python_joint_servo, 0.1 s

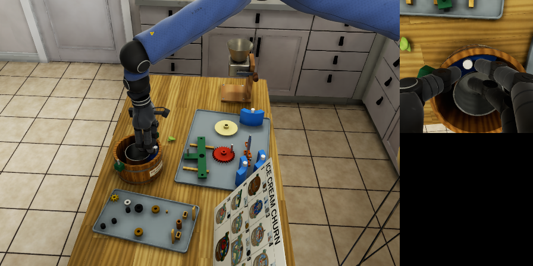R joints 98 22 -121 71 -69 20 49, 913 -192 101, -9 1 -100, 0 100 1, 14, tips 0 -19 176, 15 21 178, -15 13 176. Torso joints 870. Base. Camera 581 627 947, 14 -73 -67, -98 -20 1
arm.servo_j([1.712, 0.385, -2.105, 1.236, -1.206, 0.345, 0.856])
arm.gripper.move(0.014)
arm.move_thumb(0.000, -0.019, 0.176)
arm.move_index(0.015, 0.021, 0.178)
arm.move_middle(-0.015, 0.013, 0.176)
torso.move(0.870)
base.move(0.000, 0.000, 0.000)

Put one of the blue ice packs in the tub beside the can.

arm.gripper.move(0.019)
arm.move_thumb(0.000, -0.023, 0.176)
arm.move_index(0.015, 0.020, 0.178)
arm.move_middle(-0.015, 0.019, 0.178)
